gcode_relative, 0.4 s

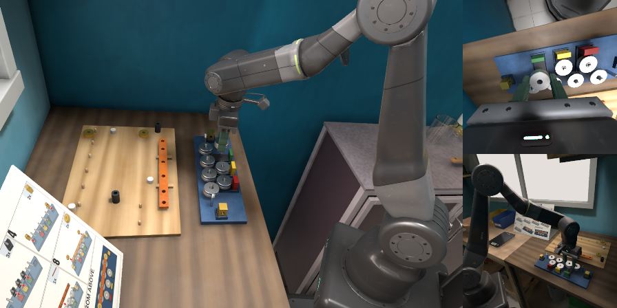R 537 -144 935, 0 0 -100, -42 91 0, 39. Base. Camera 335 555 1509, 18 -75 -64, -92 -36 17

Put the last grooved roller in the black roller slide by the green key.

G91 G1 X-3.7 Y-0.3 Z-3.0 A0.0 B0.0 C0.0 S0.2
